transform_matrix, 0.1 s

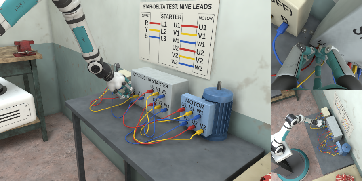R 727 98 69, 68 -16 -71, -43 -88 -21, 8, tips 0 -12 140, 3 -2 136, 6 8 139, -3 13 141, -11 -9 141. Base. Camera -56 -674 493, 69 63 -35, 68 -74 0
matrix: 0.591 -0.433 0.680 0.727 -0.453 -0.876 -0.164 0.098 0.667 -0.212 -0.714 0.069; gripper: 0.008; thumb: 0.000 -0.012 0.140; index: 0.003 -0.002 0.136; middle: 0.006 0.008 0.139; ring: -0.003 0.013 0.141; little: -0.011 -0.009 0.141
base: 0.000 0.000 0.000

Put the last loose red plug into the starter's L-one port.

matrix: 0.587 -0.432 0.684 0.737 -0.457 -0.875 -0.160 0.096 0.668 -0.218 -0.711 0.069; gripper: 0.000; thumb: 0.000 -0.005 0.136; index: -0.004 0.001 0.131; middle: -0.002 -0.003 0.130; ring: 0.002 -0.003 0.130; little: 0.004 0.002 0.129
